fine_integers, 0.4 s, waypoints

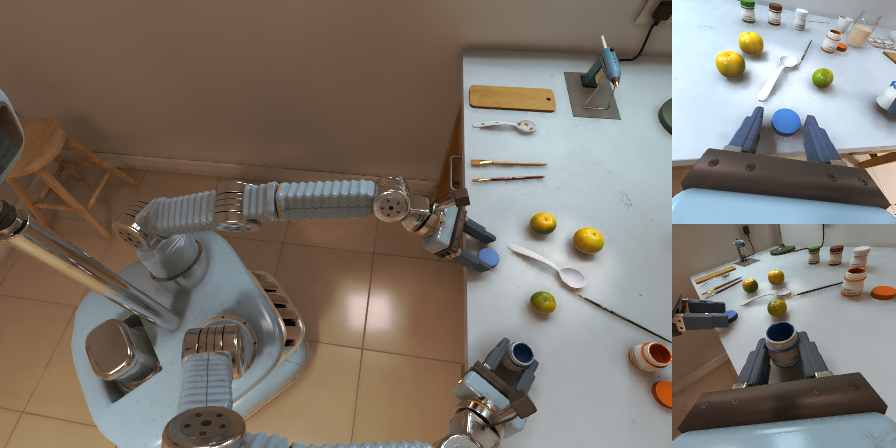R 497 -569 35, 92 17 -34, 18 -98 0, 41. L 612 -400 18, 49 -74 -46, -83 -55 0, 56. Camera 218 -514 704, 25 44 -86, 81 -59 -6
49693,-56941,3472,-24825,-2289,-17323,4069,61194,-39990,1799,20540,-11011,12535,5619

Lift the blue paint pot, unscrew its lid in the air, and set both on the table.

49695,-56872,2756,-24874,-2168,-17338,3895,60679,-39329,2413,20583,-11131,12350,5646
